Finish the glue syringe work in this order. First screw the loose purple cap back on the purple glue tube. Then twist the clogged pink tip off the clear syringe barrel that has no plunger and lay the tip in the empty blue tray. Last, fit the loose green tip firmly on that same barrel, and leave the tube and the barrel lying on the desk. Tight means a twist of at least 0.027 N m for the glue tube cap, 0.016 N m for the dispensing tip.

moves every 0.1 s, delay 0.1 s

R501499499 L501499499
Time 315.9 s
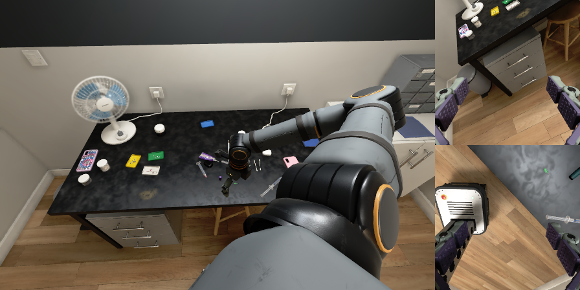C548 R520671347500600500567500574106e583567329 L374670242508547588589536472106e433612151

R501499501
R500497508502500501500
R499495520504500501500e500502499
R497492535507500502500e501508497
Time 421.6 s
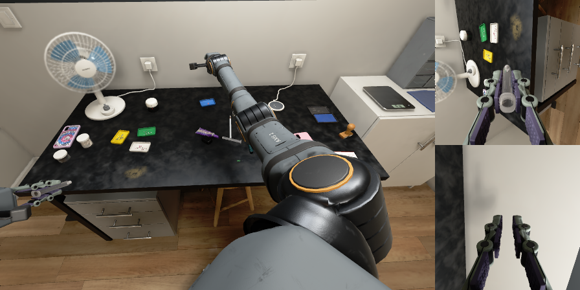C548 R490605471476534591491406533015e527585341 L391619313516565574503575433014e435619222

R500473497e498473501 L500475499e500474501
R501476497e497472501 L501476498e500474501
R501479497e496472501 L501480498e501475500
R500484497e496478501 L500484498e501480500
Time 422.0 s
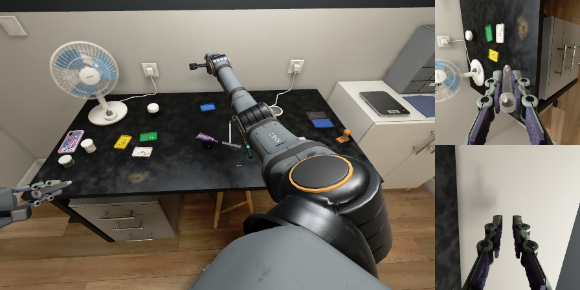C548 R490605471476534591492406533015e527587341 L391619313516565574503575433014e436620222

R500488498e497485501 L500490499e500487501
hold
L500497499
hold
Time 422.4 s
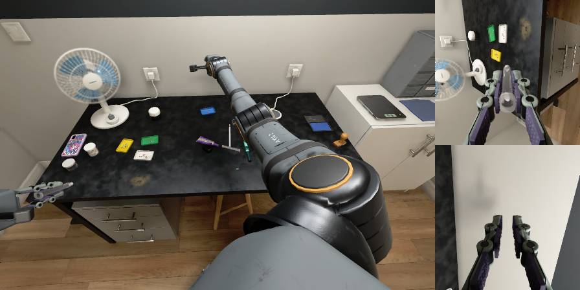C548 R490607471476534591491406533015e527586341 L391621313516565574503575433014e436620222

hold
hold
hold
R505505494498500501500
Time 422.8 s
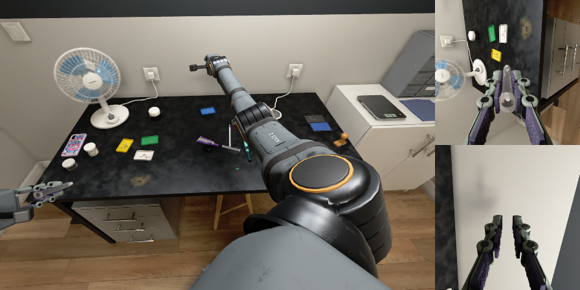C548 R490607471476534591492406533015e527586341 L391620313516565574503575433014e436620222

R510514490495501502507
R520529483490502503500
R527541476486503504500
R532550468482504505500
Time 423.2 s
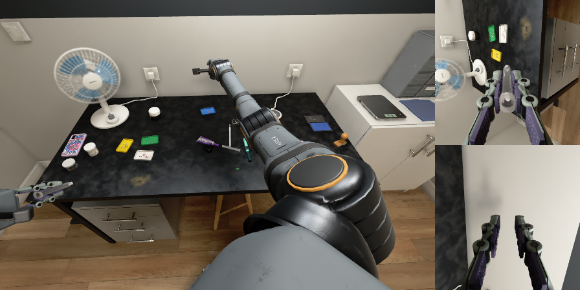C548 R496616467477543587495410543022e534592339 L392620313516565574503575433014e436620222

R532554462480504505500
R530554456479504504500
R527552451478503502500
R524549447477503501500
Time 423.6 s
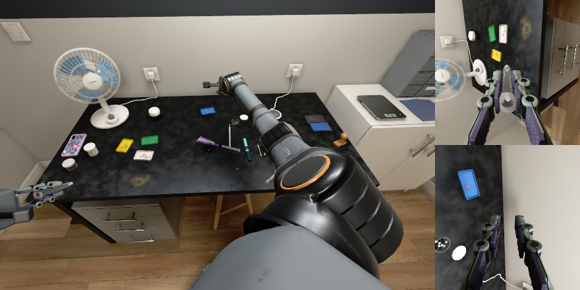C548 R506636452478562576502423564022e548599333 L391620313516565574503575433014e436620222

R521546444477502500500
R518543441478502499500
R517540439478501498500
R516537437478501497500
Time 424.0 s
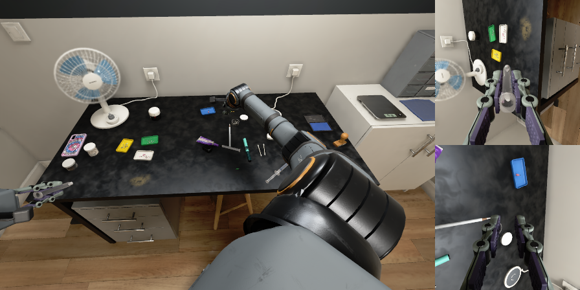C548 R512650435480578560504440580022e558600329 L391620313516565574503575433014e436620222

R515534435477501496500
R515531433477501495500
R515528432478501494500
R516526431478501493500
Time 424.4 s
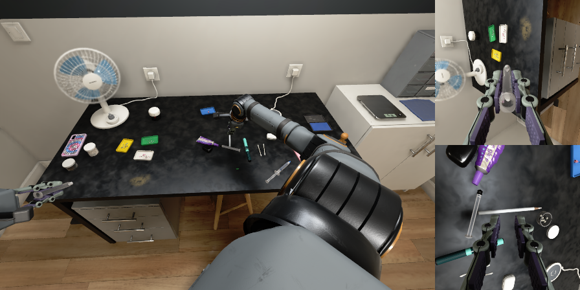C548 R518664410487593534503466594022e572597324 L391620313516565574503575433014e436620222

R517523430478501493500
R517519431479500492500
R517516435481500492500
R514511448484500493500
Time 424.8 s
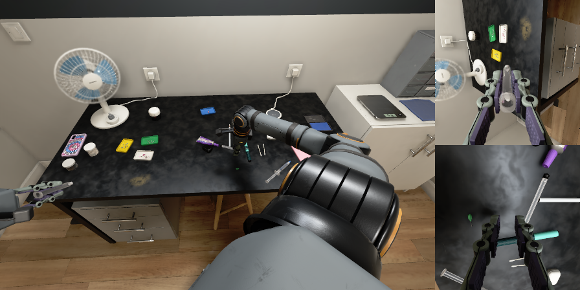C548 R523671389495599514501486599022e577594322 L391620313516565574503575433014e436620222

R510507462488500495500
R506502479
hold
R501499497
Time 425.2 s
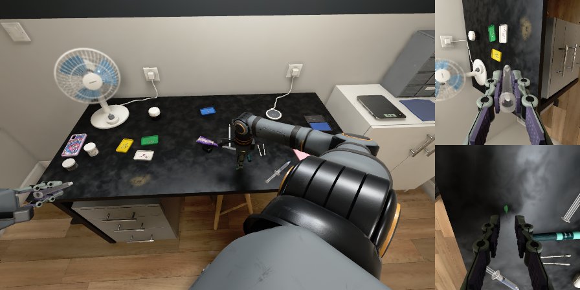C548 R527674376500600501501499600022e581592320 L391620313516565574503575433014e436620222

hold
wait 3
R501498499
R501498500
hold
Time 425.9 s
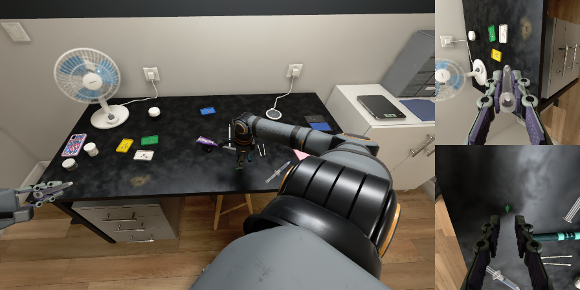C548 R527674376500600500501500600022e581592320 L391620313516565574503575433014e436620222

hold
hold
R500501498500499500500
R500505498500497500500
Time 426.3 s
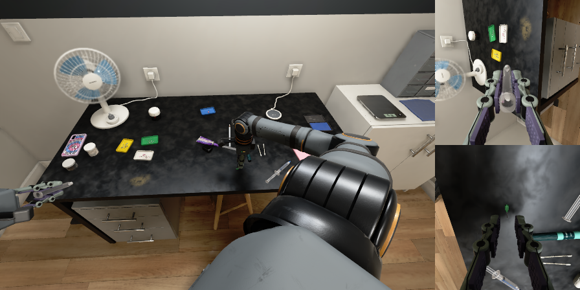C548 R527674377500600500501500600022e580592320 L391620313516565574503575433014e436620222

R500512498500496500500
R500516499500496501500
R500517499
R500514499
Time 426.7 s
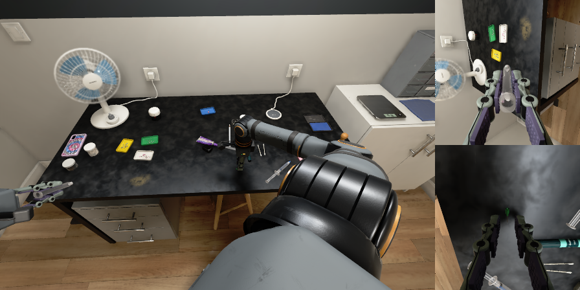C548 R527680377500600500496500600022e578598318 L391620313516565574503575433014e436620222

R500509498
R501505498
hold
hold
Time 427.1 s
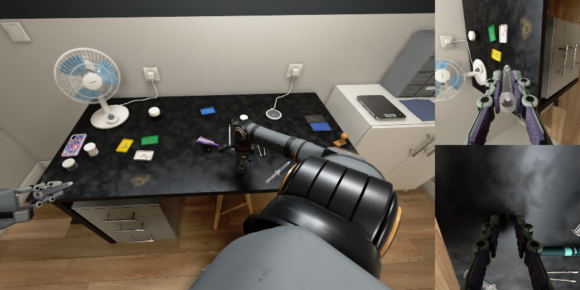C548 R527683377500600500496500600022e577601317 L391620313516565574503575433014e436620222

R500499499
hold
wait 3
R500499499
R500500499
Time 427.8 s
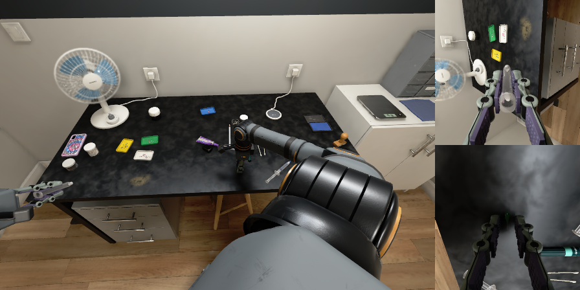C548 R527683377500600500496500600022e577601317 L391620313516565574503575433014e436620222

R500501499
hold
R500501498500500500490
R500500498500500500490
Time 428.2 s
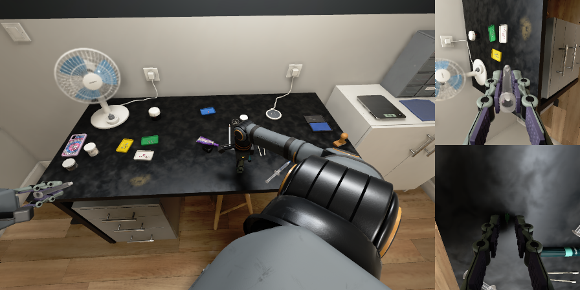C548 R527683377500600500496500600022e576601317 L391620313516565574503575434014e436620222

R500500498500500500490
hold
R501500499500500500486
hold
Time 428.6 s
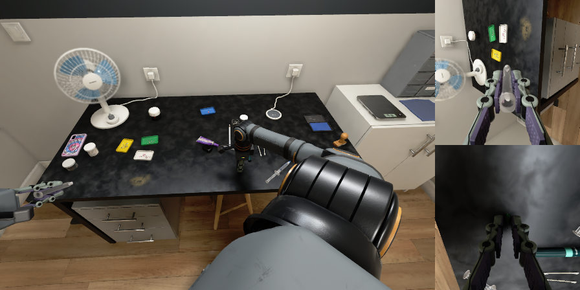C548 R527683377500600500496500600007e576602316 L391620313516565574503575433014e436620222

hold
hold
hold
hold
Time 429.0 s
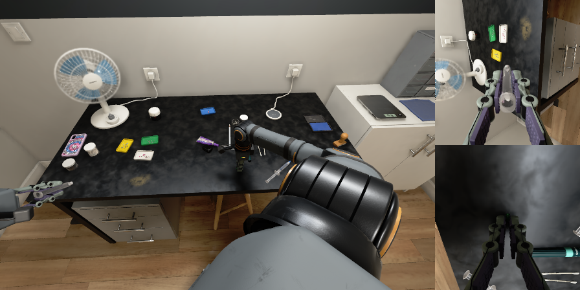C548 R527683377500600500496500600005e576602317 L391620313516565574503575434014e436620222

R500500499
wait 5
R500493499
R499486499
R493478501500499502500
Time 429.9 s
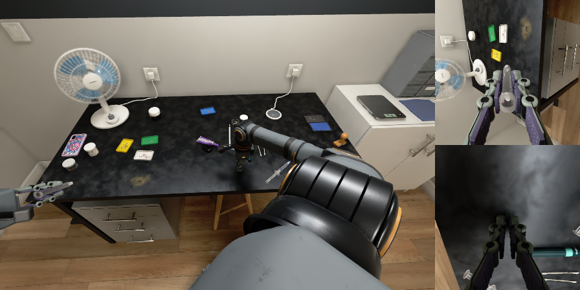C548 R527682377500600500496500600005e576601316 L391620313516565574503575433014e436620222

R485477502499498505500
R468484505498495509500
R452495507497493513500
R438503505496491515500
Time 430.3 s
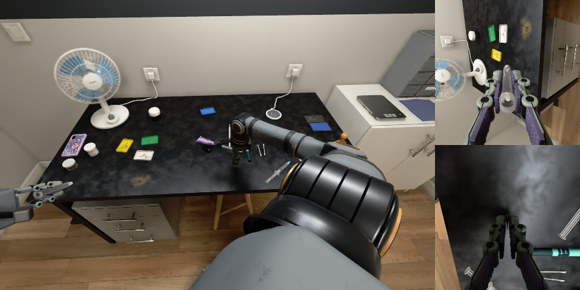C548 R519676378493600498492501600005e576598319 L391620313516565574503575434014e435620222

R431505501496490516500
R427503496497488516500
R427499491497488515500
R427494488498487514500
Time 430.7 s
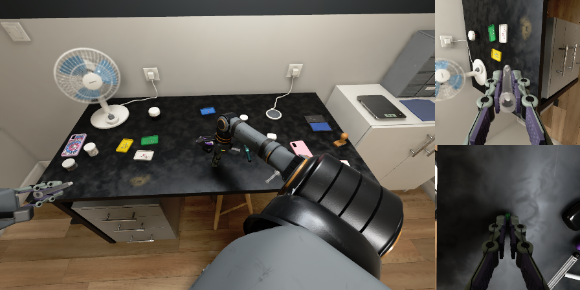C548 R492678378473596489477504597005e554613318 L391620313516565574503575433014e436620222

R428491485498486513500
R428487483498485513500
R429484481498485512500
R430480479498485511500
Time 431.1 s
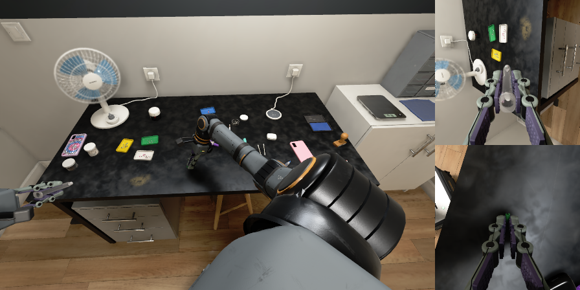C548 R466674373461590480459502591005e536617318 L391620313516565574503575433014e436620222

R432478477499485511500
R433474474499484511500
R435472472500484511500
R437468470500483511500
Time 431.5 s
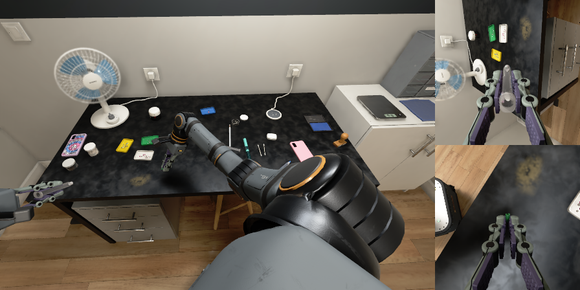C548 R442666364454584470442497581005e519615317 L392620313516565574503575433014e436620222

R439467469501483511500
R441464467501482510500
R443463465502482510500
R445460462502482510500
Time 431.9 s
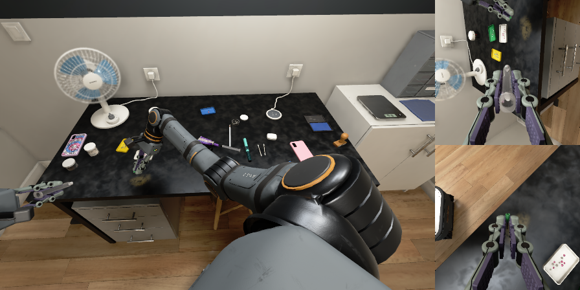C548 R420654353452578461426488566005e503609316 L392620313516565574503575433014e436620222

R449459460502482510500
R454459460503482509500
R459461461503484508500
R469465465502488506500
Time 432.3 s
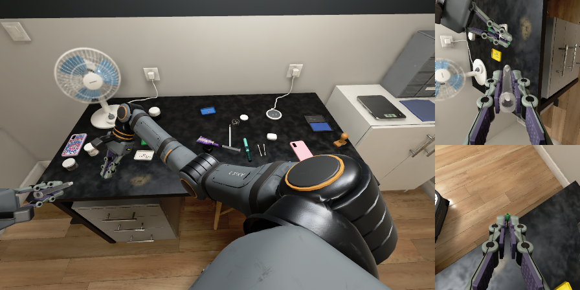C548 R404642341453575453416478550005e494604313 L392620313516565574503575434014e437620222

R479470469501492504500
R489478477
R495486485
R499493492
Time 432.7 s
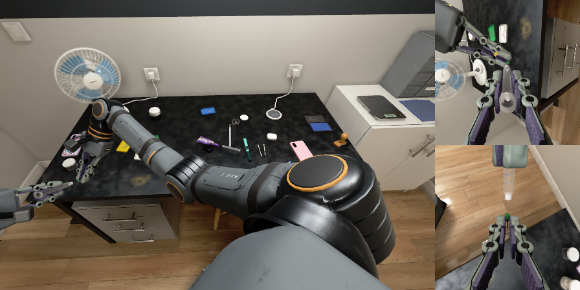C548 R397632331454573450413474542005e486601308 L392620313516565574503575434014e437620222

hold
hold
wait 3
R502499499
hold
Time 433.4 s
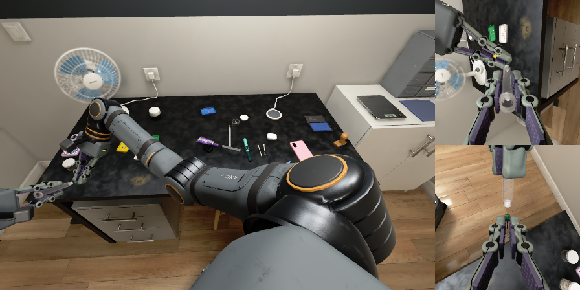C548 R396631330454573450413474542005e486601308 L392620313516565574503575434014e436620222

hold
hold
L501500500
L500502501
L501504502
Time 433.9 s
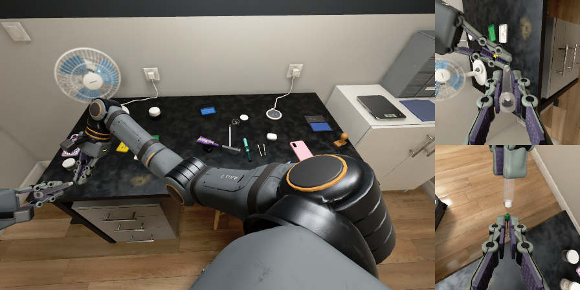C548 R397631330454573450413474542005e486601308 L392621313516565574503575434014e437620222

L501504504
L502503504
L502502503
L501501501
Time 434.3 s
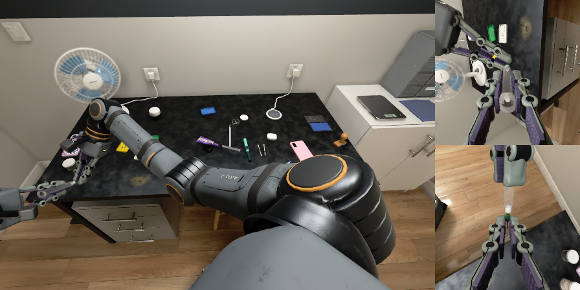C548 R396631330454573450413474542005e486601308 L392622315516565574503575434014e437620223

L501501500
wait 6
L501499499
hold
hold
hold
L501499500501504505500
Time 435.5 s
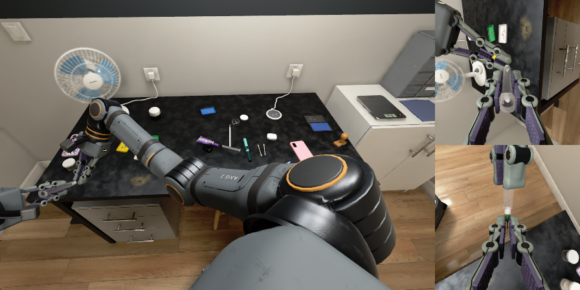C548 R396632330454573450413474542005e486601308 L392623315516565574503575434014e437620223

L501499500503511513500
L501499499505522525500
L501499499508532536500
L501499499509539544500
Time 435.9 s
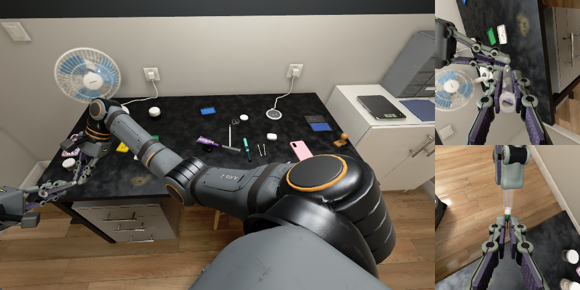C548 R396631330454573450413474542005e486601308 L392623315516565574469575441014e437620223

L501499499510542548500
L501498499511543549500
L501498499511543549500
L501498499511543549500
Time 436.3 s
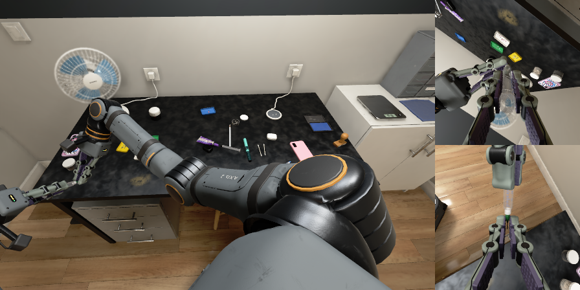C548 R397631330454573450413474542005e486601308 L392623315516565574411542482014e438620223

L501499499511543549500
L501499499511543549500
L501499499511543549500
L501498499510543549500
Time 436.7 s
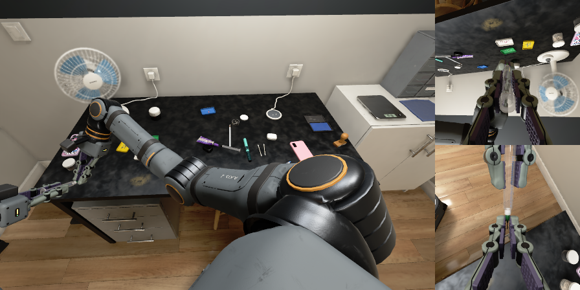C548 R397631330454573450413474542005e486601308 L392623315516565574408483535014e438620223

L501498498510543549500
L501498499510543549500
L501498499511543549500
L501498499510542547500
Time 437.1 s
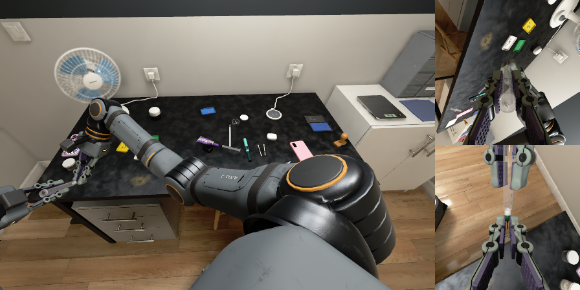C548 R396631330454573450413474542005e486601308 L392623315516565574454439564014e438620223

L502498499509538543500
L502498499508533537500
L502499500507527530500
L502499500505520521500
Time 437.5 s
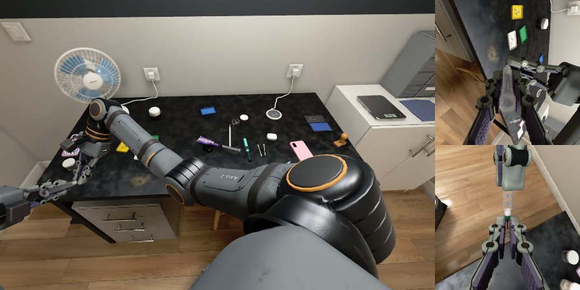C548 R397631330454573450413474542005e486601308 L392623315516565574520424562014e438620223

R501499500 L501499499502511512500
hold
L501499499500501501500
hold
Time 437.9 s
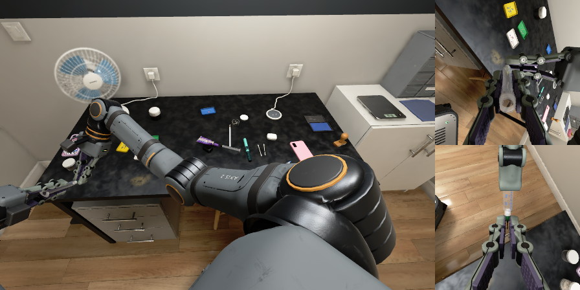C548 R397632330454573450413474542005e486601308 L392623315516565574539427556014e438620224

hold
L501498498
L501497497
hold
hold
hold
L501499499500500500500
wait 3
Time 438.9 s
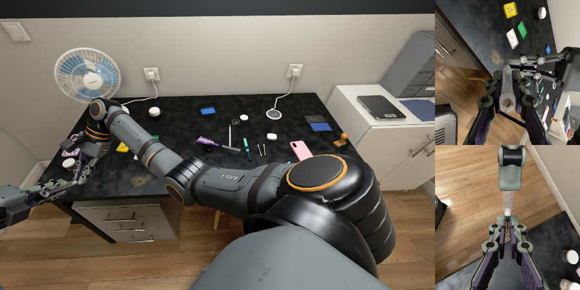C548 R396631330454573450413474542005e486601308 L392623315516565574539427556014e438620223

L501499499
hold
hold
hold
hold
L501498499500500500534
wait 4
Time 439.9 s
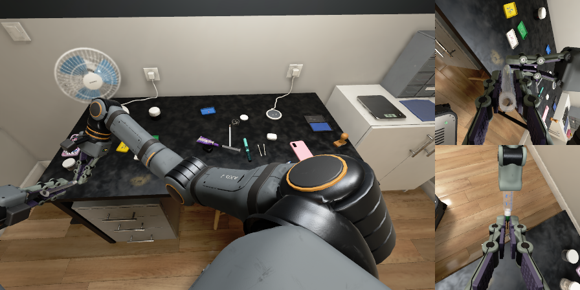C548 R397631330454573450413474542005e486601308 L392622315516565574538427556022e438620224

hold
hold
hold
R502501501 L500497496
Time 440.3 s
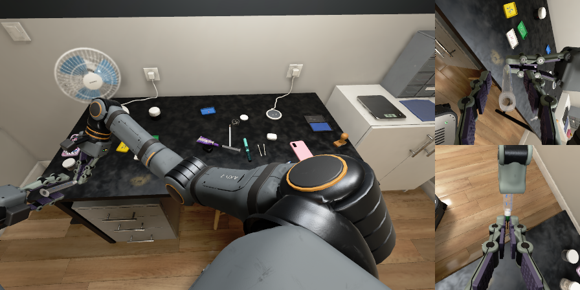C548 R397631330454573450413474542005e486601308 L392622315516565574539427556048e438620224

R503504505 L499492490
R506510512500501499500 L498485482
R510518521499504497500 L496477474
R520526530497511493500 L495476473500501500500
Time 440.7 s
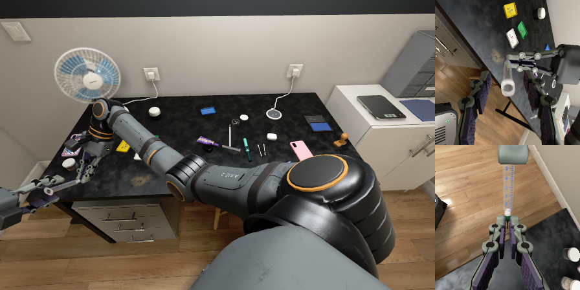C548 R398635334454574450413475543005e487600310 L391618310516565574538427556048e435621220

R531531537495520487500 L496479476
R542533540493528481500 L498486484
R550534541492534477500
R555533540492537475500
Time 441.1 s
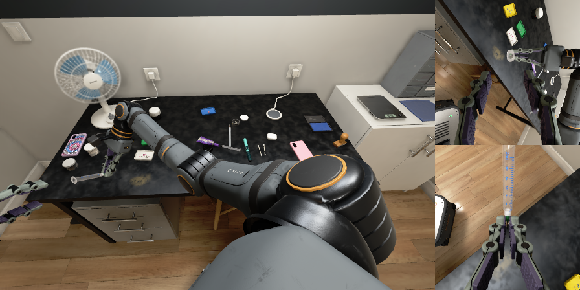C548 R411647348456579458428496569005e495603315 L390612304516565574539427556048e431620215

R559532538492539475500
R560530536493540475500
R562528534494540476500
R563525533495541477500
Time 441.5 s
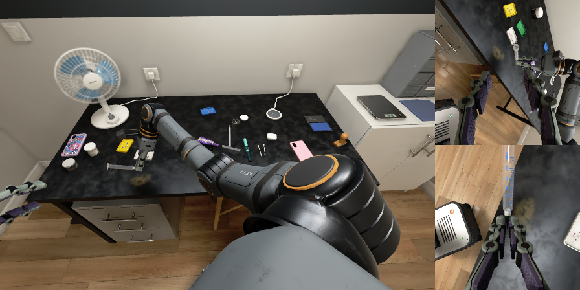C548 R432658362464588470471520594005e507610317 L390612304516565574539427556048e430620215

R566523531496542477500 L500499499
R569520530497544478500
R571517528499545478500
R571513527501545479500
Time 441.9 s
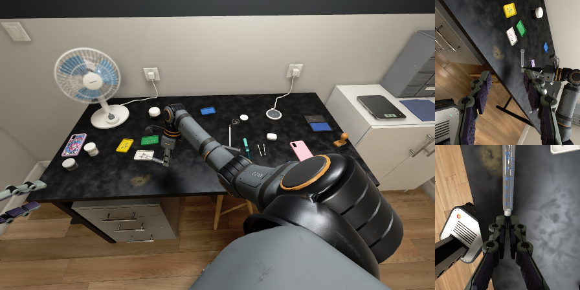C548 R456666373476596483530524593005e520614319 L389612304516565574539427556048e430620215

R571510525503546480500
R568508522504544482500
R562509519505541484500
R549515514505532487500
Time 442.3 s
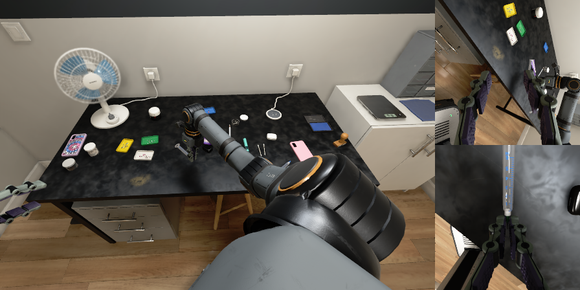C548 R477670381491599494573510568005e531615320 L389612304516565574539427556048e430620215

R531523508504521491500
R516527503502510495500
R505525500501504498500
R502518499
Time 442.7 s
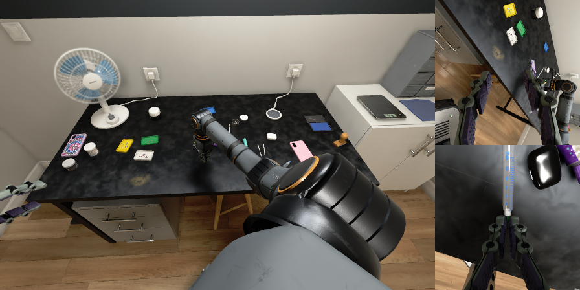C548 R488679384501600499588500547005e535616319 L389612304516565574539427556048e430620215

R500510499
R500504498
hold
hold
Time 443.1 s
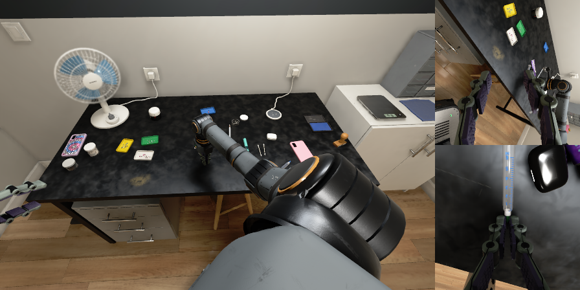C548 R488682384501600500588500547005e535617318 L389612304516565574539427556048e430620215

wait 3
R500498499
L500499498
hold
hold
R500498498500500500518
hold
hold
